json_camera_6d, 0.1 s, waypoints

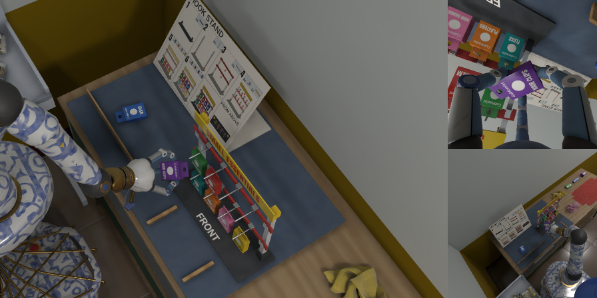R -152 60 1666, 62 -8 78, -49 -82 30, 57, tips 0 -37 146, 31 18 146, -32 18 146. Base. Camera 1674, 5 -48 -87
{"arm": {"position": [-0.152, 0.060, 1.666], "rotation": [-0.613, 0.566, 0.552, -0.486, -0.820, 0.301], "gripper": 0.057, "thumb": [0.000, -0.037, 0.146], "index": [0.031, 0.018, 0.146], "middle": [-0.032, 0.018, 0.146]}, "base": [0.000, 0.000, 0.000]}

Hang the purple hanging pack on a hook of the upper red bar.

{"arm": {"position": [-0.107, 0.121, 1.609], "rotation": [-0.316, 0.757, 0.572, -0.619, -0.621, 0.481], "gripper": 0.043, "thumb": [0.000, -0.033, 0.146], "index": [0.028, 0.016, 0.145], "middle": [-0.026, 0.014, 0.145]}, "base": [0.001, 0.000, 0.000]}
